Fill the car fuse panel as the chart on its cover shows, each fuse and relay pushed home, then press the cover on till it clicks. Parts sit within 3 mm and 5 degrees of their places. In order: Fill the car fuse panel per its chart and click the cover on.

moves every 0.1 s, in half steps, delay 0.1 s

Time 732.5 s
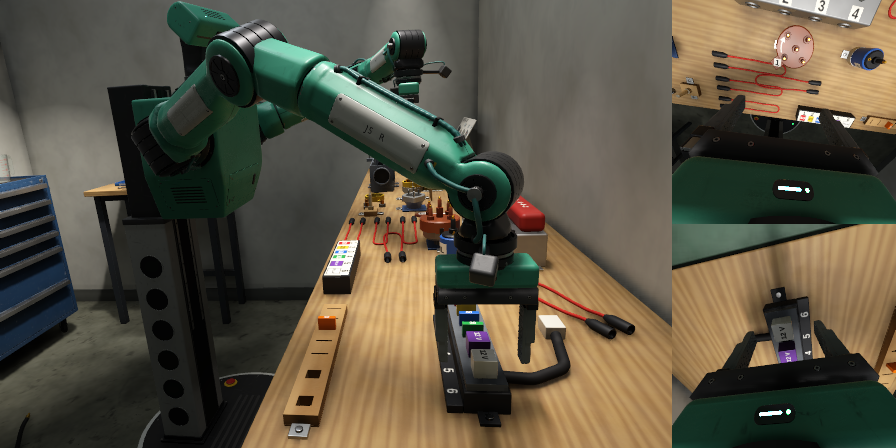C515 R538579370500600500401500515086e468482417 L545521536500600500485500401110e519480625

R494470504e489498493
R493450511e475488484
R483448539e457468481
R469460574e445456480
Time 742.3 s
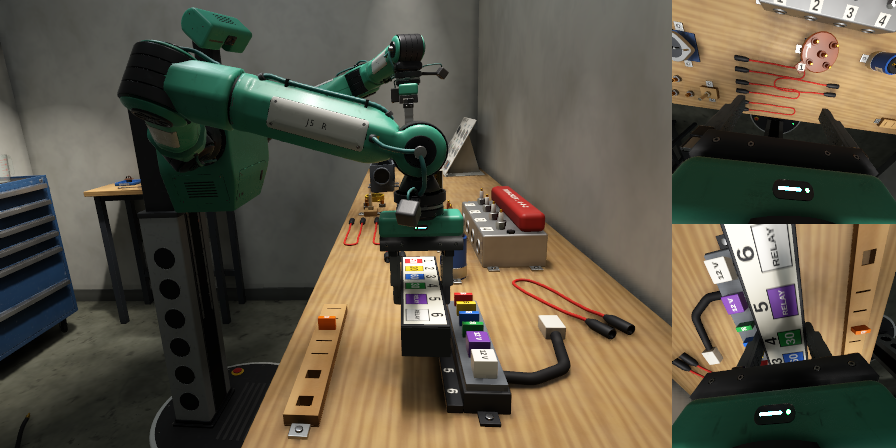C515 R524570395500600499401500516057e437487415 L547521554500600500485500401110e522481643

hold
hold
hold
R496494504
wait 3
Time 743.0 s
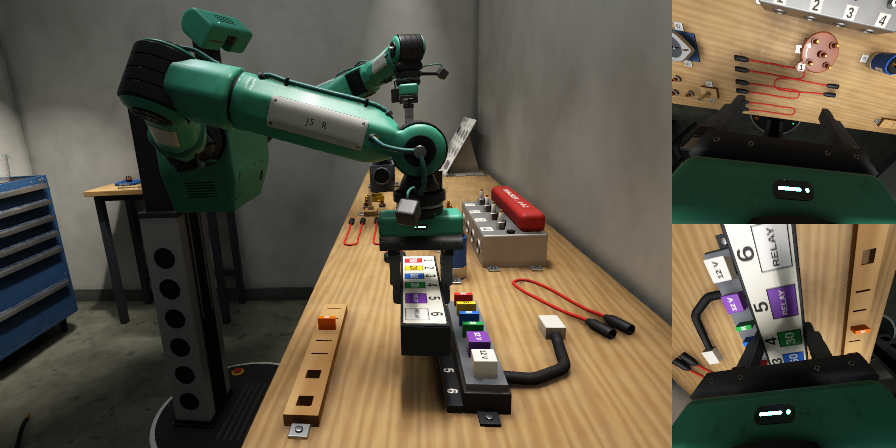C515 R524570396500600499401500516057e437487415 L547521554500600500485500401110e522481643

R520496501
R546498497
R570502497502498500500e589502536
R578510497e601508545
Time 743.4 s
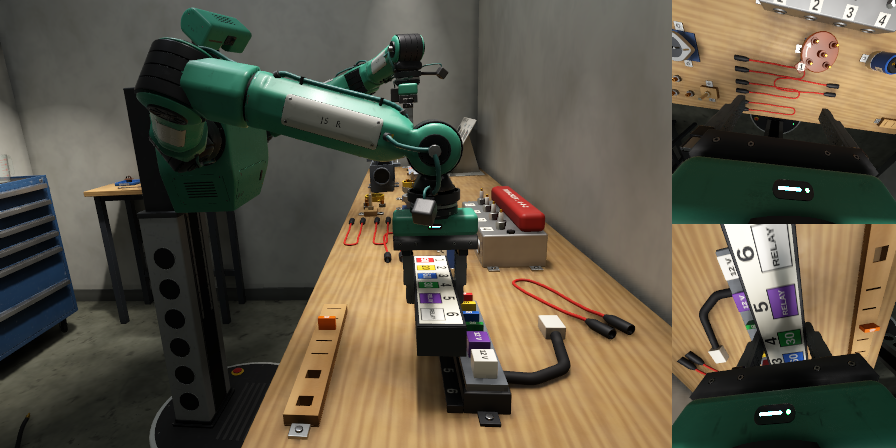C515 R535570394500600501401500515057e447487419 L547521554500600500485500401110e522480643

R560522498e583516539
R532534500e556518528
R508532499e535512518
R498524500e525506514
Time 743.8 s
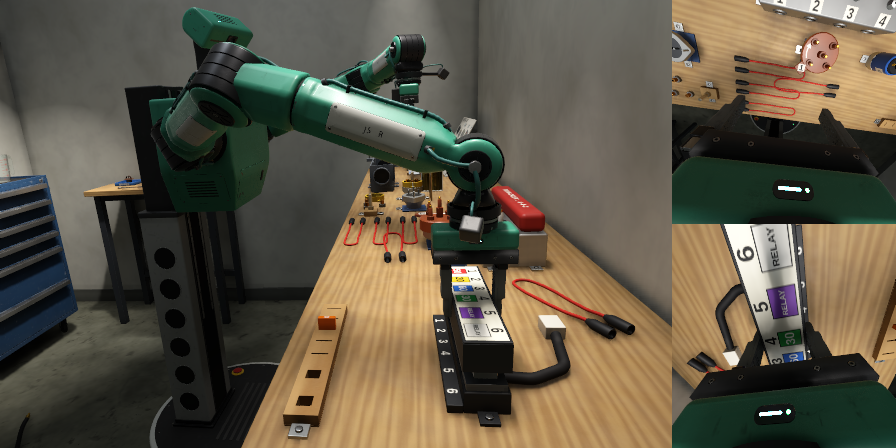C515 R542578393500600500401500515057e460489424 L547521554500600500485500401110e522480643

R498514502e519502513
R498510502e519502513
R496510502e517502511
R496508502e515502511
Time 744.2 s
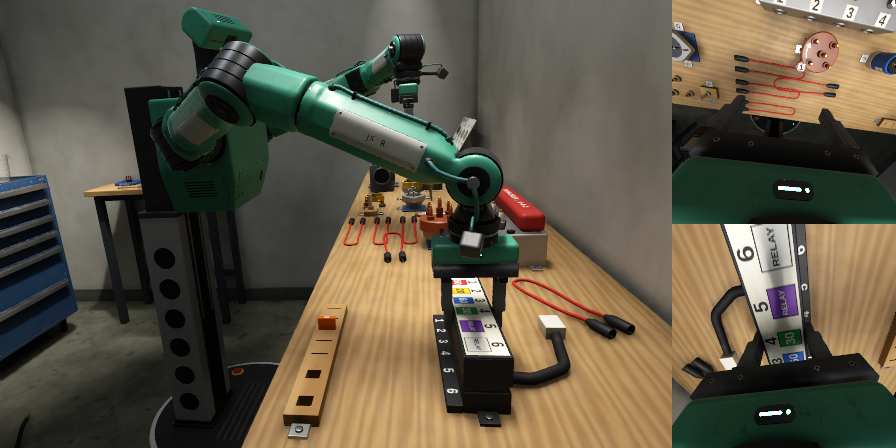C515 R542581393500600500401500515057e462488426 L547521554500600500485500401110e522480643

R498504502
hold
hold
hold
R496506504e517500513
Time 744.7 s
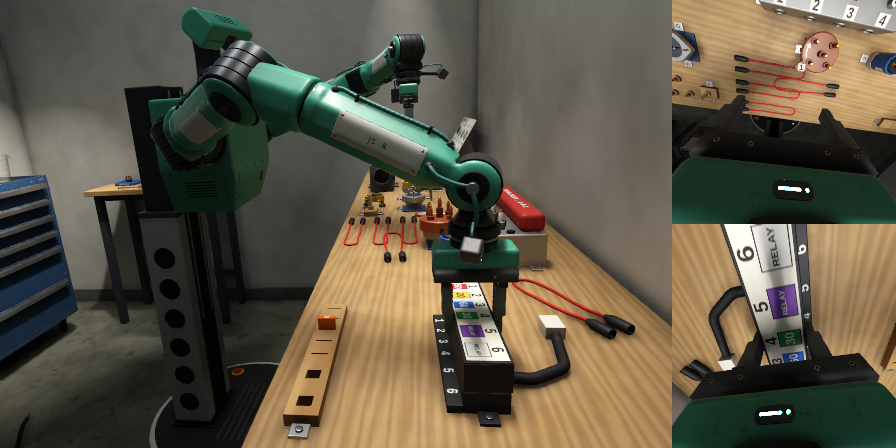C515 R542581393500600500401500515057e463488427 L547521554500600500485500401110e522480643

R496518506e530498522
R497528508e542498531
R496538504e549500539
R496538502e540508529
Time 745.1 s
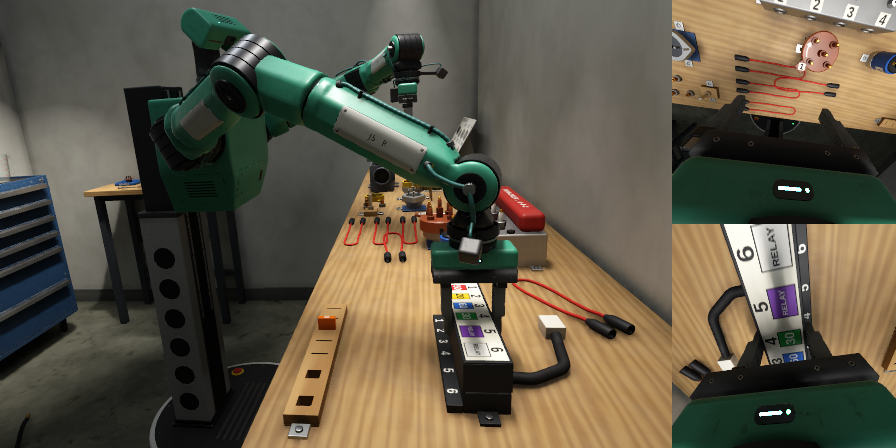C515 R542582393501600499401501515057e469484433 L547521555500600499485500401110e522480643

hold
hold
hold
R496514502
